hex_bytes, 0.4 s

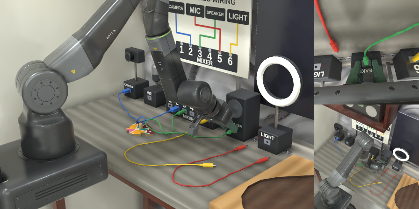R 213 629 1389, 53 71 47, -66 0 75, 26. Base. Camera 679, -1 36 93, 100 3 0

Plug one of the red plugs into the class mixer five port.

89D6995C78A77BA897C397FC8017FE
